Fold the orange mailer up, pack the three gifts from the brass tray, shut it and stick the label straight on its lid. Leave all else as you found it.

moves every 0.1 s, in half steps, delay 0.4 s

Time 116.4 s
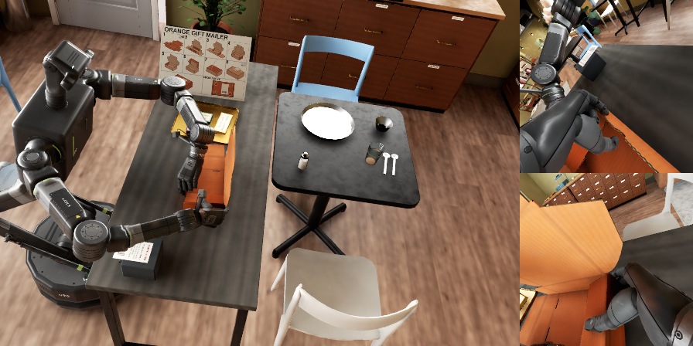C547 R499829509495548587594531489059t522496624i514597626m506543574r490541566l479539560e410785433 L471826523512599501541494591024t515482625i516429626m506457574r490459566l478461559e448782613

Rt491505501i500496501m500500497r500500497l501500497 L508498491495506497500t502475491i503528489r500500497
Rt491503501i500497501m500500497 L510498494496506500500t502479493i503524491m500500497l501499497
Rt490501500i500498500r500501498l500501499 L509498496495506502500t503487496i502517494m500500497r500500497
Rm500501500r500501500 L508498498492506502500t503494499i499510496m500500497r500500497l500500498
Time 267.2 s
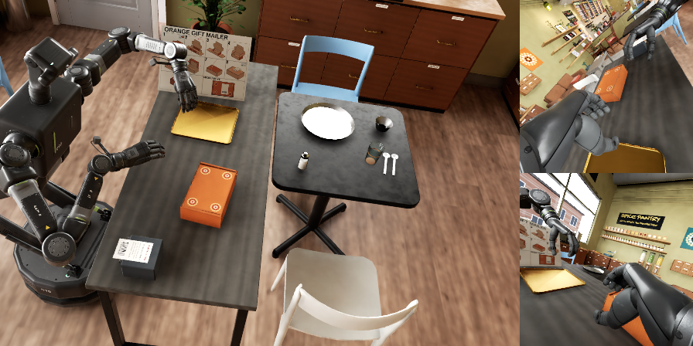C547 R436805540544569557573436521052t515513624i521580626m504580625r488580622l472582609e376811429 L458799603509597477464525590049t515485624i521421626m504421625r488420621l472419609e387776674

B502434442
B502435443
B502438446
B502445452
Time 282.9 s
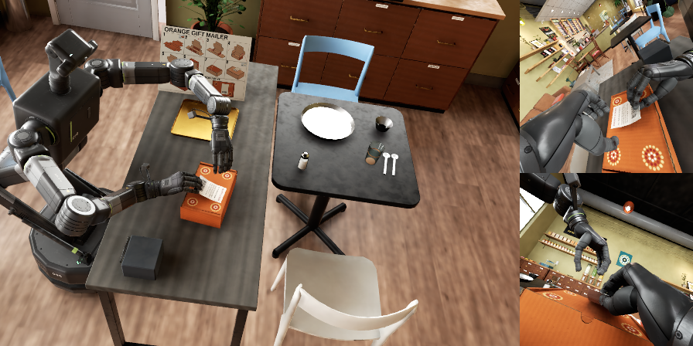C547 R482816522588541524544411490000t515542624i520554625m504553624r488554621l472551609e394782453 L499804529503597476485524596049t515485624i521421626m504421625r488420621l472419609e455775628

L504516493
L500504500
hold
hold
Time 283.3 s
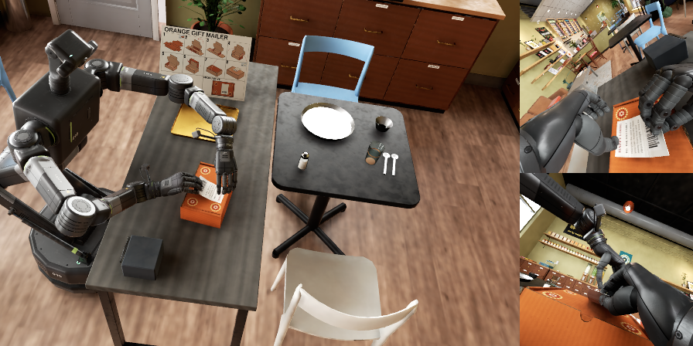C547 R482816522588541524544411490000t515542624i520554625m504553624r488554621l472551609e394782453 L502810515503597477487523596049t515485624i521421626m504421625r488420621l472419609e455778612

hold
hold
L498498503
R500496504 L497496505
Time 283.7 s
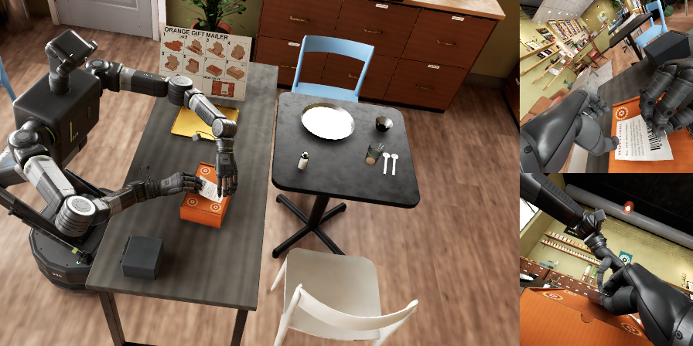C547 R482816522588541524544411490000t515542624i520554625m504553624r488554621l472551609e394782453 L503811514503597476487524596049t515485624i521421626m504421625r488420621l472419609e454779610

hold
hold
L499498502
hold
L496506495
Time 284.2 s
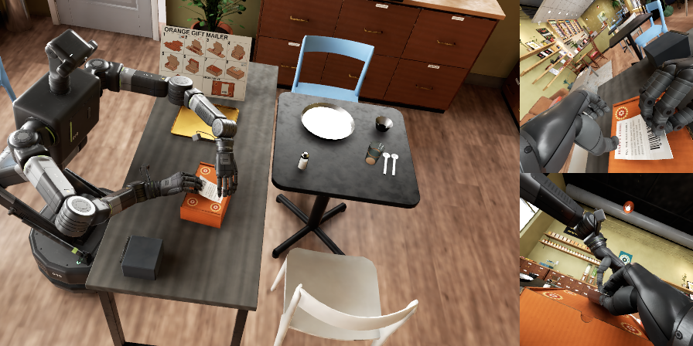C547 R482816522588541524544411490000t515542624i520554625m504553624r488554621l472551609e394782453 L503812514503597476487524596049t515485624i521421626m504421625r488420621l472419609e454779611

R497498501500498500500 L492518482
R496498500500496500500 L491526479e497508480
R496498500500494500500 L493524487
L497518498
L498516503
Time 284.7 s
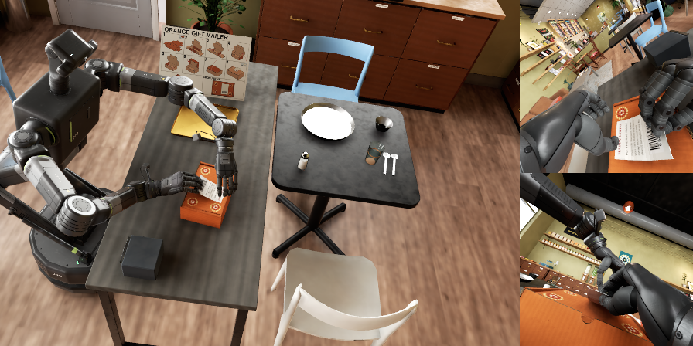C547 R482816522588541524544411490000t515542624i520554625m504553624r488554621l472551609e394782453 L503812514503597476487524596049t515485624i521421626m504421625r488420621l472419609e454780609

L498512503
L498508503
L497510501
R497498501 L499512502
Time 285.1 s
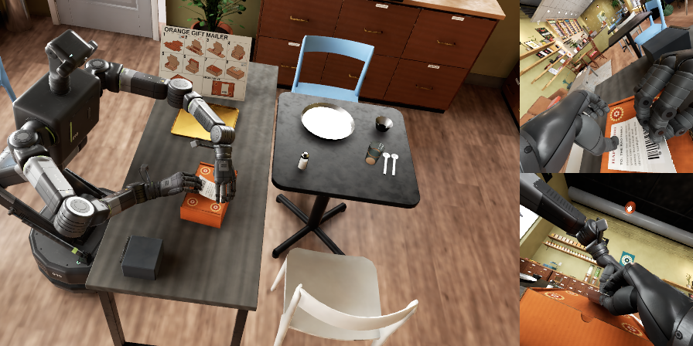C547 R481816522587541527545411492000t515542624i520554625m504553624r488554621l472551609e394782452 L502818511503597476487524596049t515485624i521421626m504421625r488420621l472419609e454782608

L497514501
hold
Rt500508498i500494498m500498499
Rt500506498i500495498 Lt500502501
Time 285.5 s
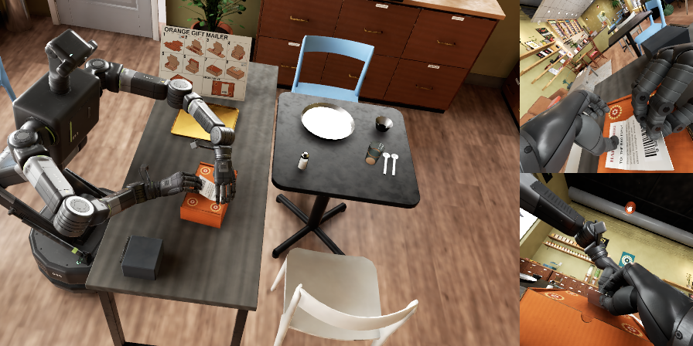C547 R481816522587541527545411492000t515542624i520554625m504553624r488554621l472551609e394782452 L502819511504597476487524596048t515485624i521421626m504421625r488420621l472419609e454782609

hold
Rt500503499i500497499m500499499
Rt500500499i499500500m500499500
Rt500499500i500501500m500501500r500501500l500501500
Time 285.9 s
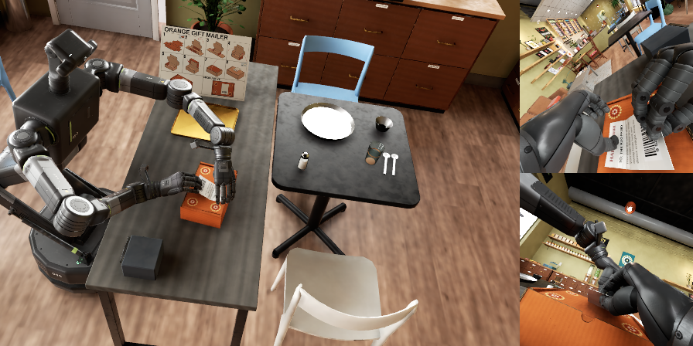C547 R481816522587541527545411492000t515542624i520554625m504553624r488554621l472551609e394782452 L502819511504597477487524596048t515484624i521421626m504421625r488420621l472419609e454782608

Rt500498500i500502500m500502500r500502500l500502500 Lt500503501
Rt500498500i500503500m500503500r500503500l500503500
Rt500497500i500503500m500504500r500504500l500504500
Rt500490500i500508500m500508500r500508500l500510500 L499514502t501503500
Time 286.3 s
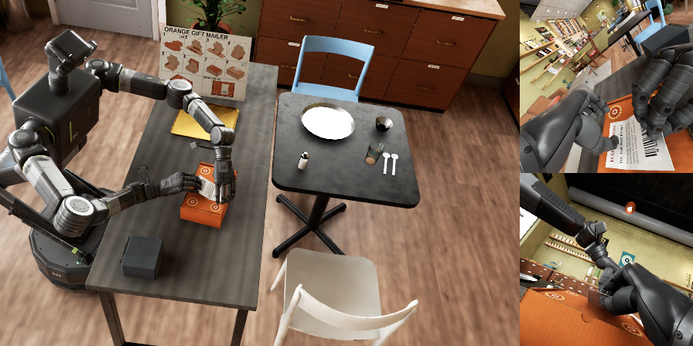C547 R481816523587541527545411492000t515541624i520554625m504554624r488554621l472551609e394782452 L502819511504597477487524596048t515484624i521421626m504421625r488420621l472419609e454782608

Rt500489500r500507501
Rt500489501m500505501 Lt501504500
Rt500492500m500502501l500506500
Rm500501501r500501500
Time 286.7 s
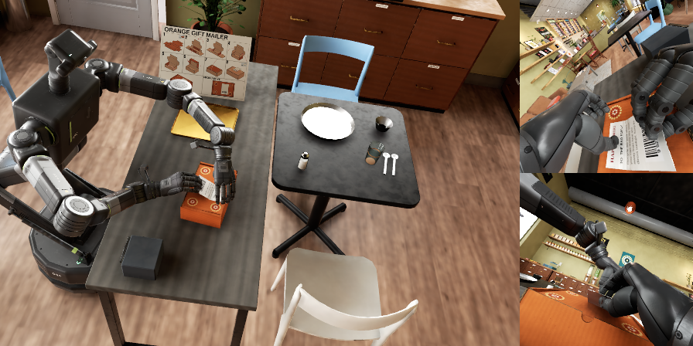C547 R481816523587541527545411492004t515538624i520557625m504557624r488558621l472555609e394782452 L502819511504597477487524596048t515484625i521421626m504421625r488420621l472419609e454782608

Ri501501501
Rt501500500
Rt500502500
Rt500503501 Lt500504501
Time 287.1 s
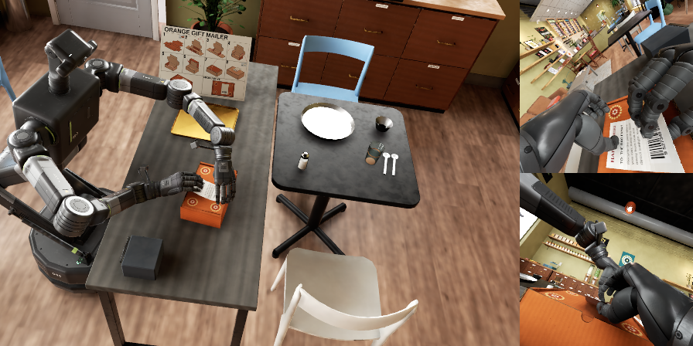C547 R481816522587541527545411492023t515526624i520563625m504564625r488564622l472565609e394782452 L502819511504597477487524596048t515485624i521421626m504421625r488420621l472419609e454782608

Rt500504501
R492498502t501503500
R481498505t501503500e498498499
R461498508e492498493 Lt500505500
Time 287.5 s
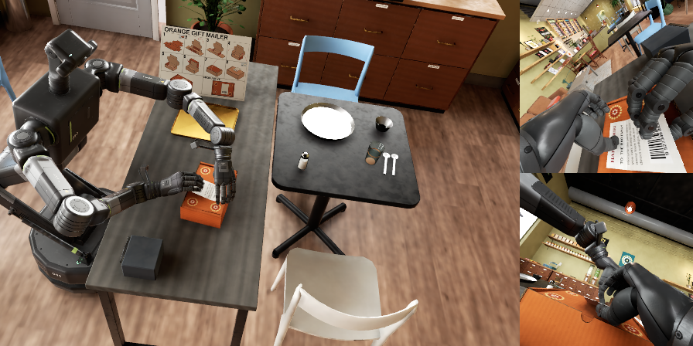C547 R481816522587541527545411492024t515525624i521564626m504564625r488564621l472567609e394782452 L502819511504597477487524596048t515485624i521421626m504421625r488420621l472419609e454782608

R439496514500498500500t501503500e486500488
R439496514t503503499e485506489 Lt495504500
R466496508t501501500e491506495 Lt495504500
Re498502499 Lt494504500
